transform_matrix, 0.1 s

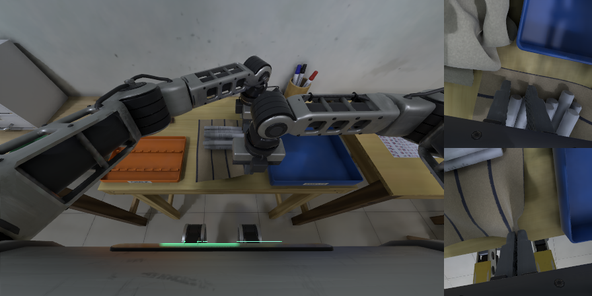R 295 -79 55, 0 2 -100, 0 -100 -2, 2. L 490 -90 23, 0 0 -100, -100 2 0, 21. Base. Head 0 56. Camera 111 0 441, 56 0 -83, 0 -100 0
right matrix: 1.000 -0.003 -0.001 0.295 -0.003 -1.000 0.020 -0.079 -0.001 -0.020 -1.000 0.055; gripper: 0.002
left matrix: -0.019 -1.000 0.003 0.490 -1.000 0.019 -0.002 -0.090 0.002 -0.003 -1.000 0.023; gripper: 0.021
base: 0.000 0.000 0.000
head: -0.001 0.980

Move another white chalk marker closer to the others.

right matrix: 1.000 -0.003 -0.001 0.295 -0.003 -1.000 0.021 -0.079 -0.001 -0.021 -1.000 0.055; gripper: 0.003
left matrix: -0.020 -1.000 0.003 0.490 -1.000 0.020 -0.005 -0.089 0.005 -0.003 -1.000 0.017
head: -0.003 0.978
